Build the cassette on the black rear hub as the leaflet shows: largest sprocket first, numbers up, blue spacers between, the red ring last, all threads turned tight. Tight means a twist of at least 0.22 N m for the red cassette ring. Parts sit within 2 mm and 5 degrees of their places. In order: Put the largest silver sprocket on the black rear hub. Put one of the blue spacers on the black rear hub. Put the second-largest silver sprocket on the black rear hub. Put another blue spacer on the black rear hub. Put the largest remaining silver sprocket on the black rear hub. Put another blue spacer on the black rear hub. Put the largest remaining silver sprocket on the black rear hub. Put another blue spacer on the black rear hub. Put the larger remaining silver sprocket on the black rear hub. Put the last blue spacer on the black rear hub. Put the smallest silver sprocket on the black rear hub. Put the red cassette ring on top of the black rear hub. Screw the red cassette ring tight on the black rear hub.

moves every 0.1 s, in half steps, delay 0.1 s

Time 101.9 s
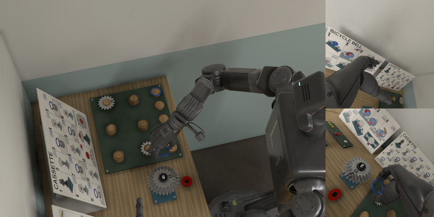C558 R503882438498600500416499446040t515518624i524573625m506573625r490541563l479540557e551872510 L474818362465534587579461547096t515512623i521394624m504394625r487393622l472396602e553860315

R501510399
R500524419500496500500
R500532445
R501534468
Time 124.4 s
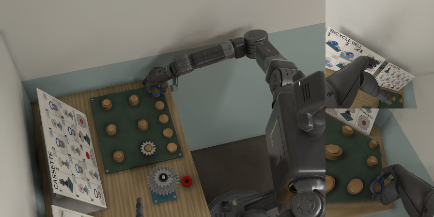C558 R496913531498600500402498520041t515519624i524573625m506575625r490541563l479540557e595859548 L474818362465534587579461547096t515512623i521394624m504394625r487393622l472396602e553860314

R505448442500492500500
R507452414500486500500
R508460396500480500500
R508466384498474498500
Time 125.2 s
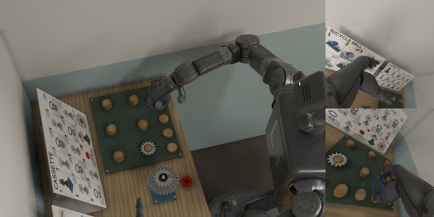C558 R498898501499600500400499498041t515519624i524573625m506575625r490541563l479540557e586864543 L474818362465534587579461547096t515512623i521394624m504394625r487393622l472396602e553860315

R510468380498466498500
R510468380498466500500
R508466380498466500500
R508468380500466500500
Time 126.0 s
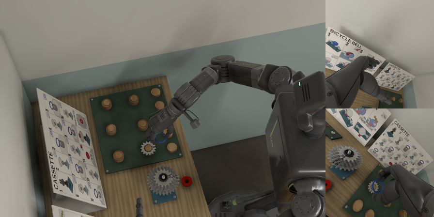C558 R501885454500600498411499454041t515519625i524574625m506575625r490541563l479540557e558872520 L474818362465534587579461547096t515512623i521394624m504394625r487393622l472396602e553860315

R509486378498482500500
R510496384
R508504396500494500500
R509514414500498500500
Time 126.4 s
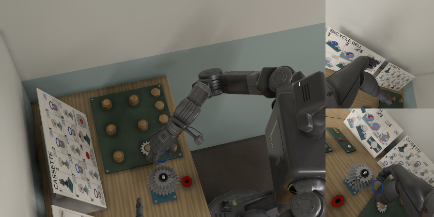C558 R502882434500600497416499445041t515519625i524574625m506575625r490541563l479540557e550873508 L474818362465534587579461547096t515512623i521394624m504394625r487393622l472396602e553860315

R506524434
R504530458
R503530478
R503518490
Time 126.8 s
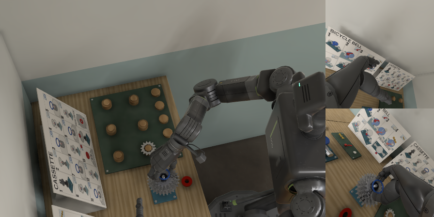C558 R504886421501600498417499445041t515519625i524574625m506575625r490541563l479540557e547876497 L474818362465534587579461547096t515512623i521394624m504394625r487393622l472396602e553860315

R503510496
hold
hold
hold
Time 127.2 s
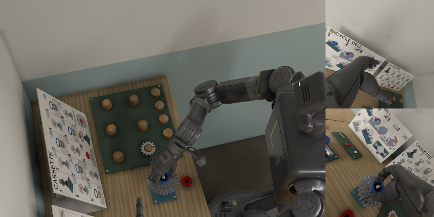C558 R504888420501600497417499445041t515519625i524574625m506575625r490541563l479540557e548876497 L474818362465534588579461547096t515512623i521394624m504394625r487393622l472396602e553860315

hold
hold
R500500500
hold
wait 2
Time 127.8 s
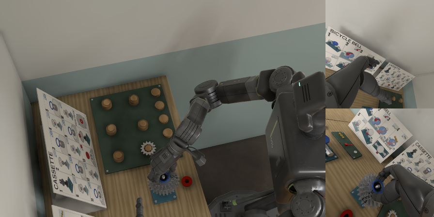C558 R504888421501600497417499445041t515519625i524574625m506575625r490541563l479540557e548876497 L474818362465534587579461547096t515512623i521394624m504394625r487393622l472396602e553860315

hold
R501504496504500501500
R501504496506500501500
hold
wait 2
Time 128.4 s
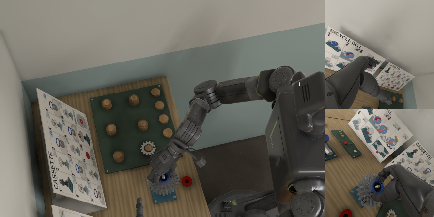C558 R503888421500600500417500445041t515519625i524574625m506575625r490541563l479540557e547876496 L474818362465534587579461547096t515512623i521394624m504394625r487393622l472396602e553860315

Rt500502500i500499500
Rt501500500i500499500m500499500
Rt500499500i500501500m500501500
Rt500498500i500502500m500502500
Rt500498500i500503500m500503500
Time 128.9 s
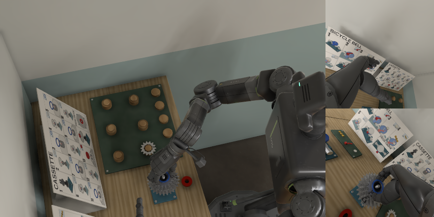C558 R503888421500600500417500445042t516518625i524574626m506575625r490541563l479540557e547876496 L474818362465534587579461547096t515512623i521394624m504394625r487393622l472396602e553860315

Rt500497500i500504500m500504500
Rt500496500i500505500m500504500r500500502l500500501
Rl500500502
Rm500501500r500500502
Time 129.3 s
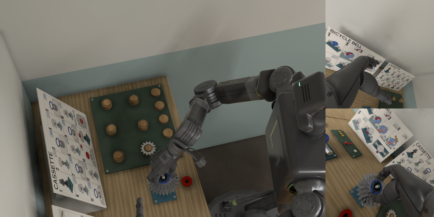C558 R503888421500600500417500445051t515514625i524579626m506580625r490541564l479540557e547876496 L474818362465534587579461547096t515512623i521394624m504394625r487393622l472396602e553860315

Rr500500502
Rl500499501
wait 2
R503490496
R500478500t500497500i500503500m500503500
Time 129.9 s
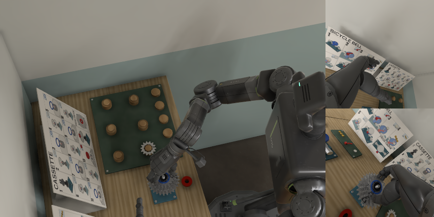C558 R503888421500600500417500445053t515513625i524580626m506581625r490541566l479539559e547876496 L474818362465534587579461547096t515512623i521394624m504394625r487393622l472396602e553860315

R493464519t500492500i500508500m500508500e498478540
R485462544500502500500t500492500i500508500m500508500
R477474573500504500500
R472490591500506500500
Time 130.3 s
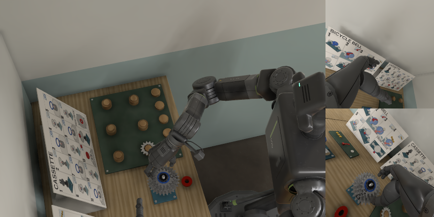C558 R501881428500600500416500446068t515505625i524588626m506589625r490541566l479539559e546871502 L474818362465534588579461547096t515512623i521394624m504394625r487393622l472396602e553860315

R468512600500506500500
R467530598500508502500
R470554590500508502500
R474570577502508502500
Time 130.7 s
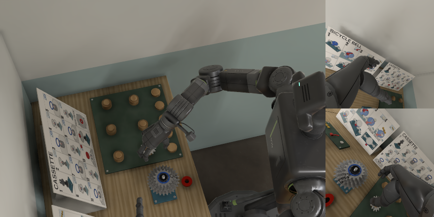C558 R494885447499600499414499450069t515504625i524589626m506589625r490541566l479539559e554871515 L474818362465534587579461547096t515512623i521394624m504394625r487393622l472396602e553860315

R480578564502506500500
R484576550500506500500
R488568541
R489556533
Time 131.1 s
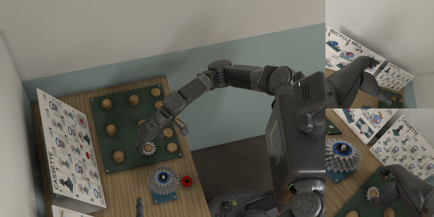C558 R490899458499600499412499453069t515504625i524589626m506589625r490541566l479539559e562874522 L474818362465534587579461547096t515512623i521394624m504394625r487393622l472396602e553860315

R492542525
R495530519
R498516510
hold
